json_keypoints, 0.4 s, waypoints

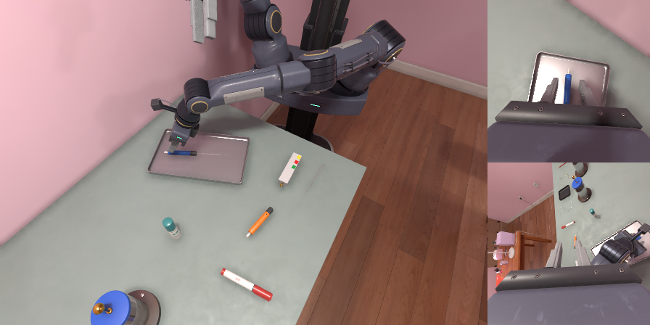R 548 -162 439, 66 26 -70, -19 -85 -49, 26. L 559 -324 63, 16 -47 -87, -95 -31 0, 40. Camera 954 82 682, -53 -22 -82, -37 93 -1
{"right": {"points": [469.2, -193.0, 523.4, 552.7, -142.3, 450.1, 544.0, -181.0, 427.6]}, "left": {"points": [540.4, -267.7, 167.0, 530.6, -333.6, 62.8, 588.0, -314.8, 62.9]}}

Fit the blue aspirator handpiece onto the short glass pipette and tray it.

{"right": {"points": [469.0, -193.0, 523.4, 552.6, -142.3, 450.1, 543.9, -181.0, 427.7]}, "left": {"points": [535.0, -248.5, 215.1, 524.9, -314.4, 110.9, 582.4, -295.6, 110.9]}}
